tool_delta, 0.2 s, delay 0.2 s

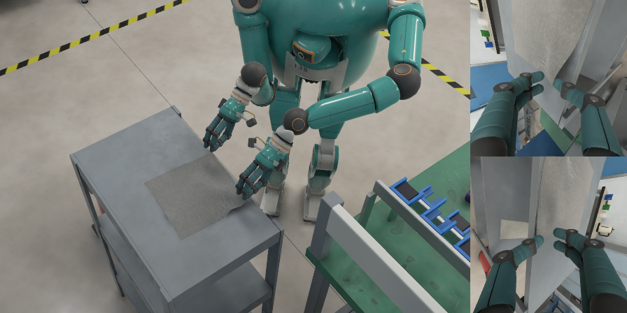R -55 1214 1025, -49 67 -56, -43 -74 -52, 15, tips 0 -16 145, 12 15 146, -12 15 146. L 39 1214 860, -55 68 -49, 52 73 45, 14, tips 0 16 145, 12 -15 147, -12 -15 147. Camera 2152, 1 78 63, 100 -1 0

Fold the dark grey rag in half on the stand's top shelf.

R505495472500500500501t500499500i500501500m500500500 L494510466500500500501t500501500i500500500m500500500
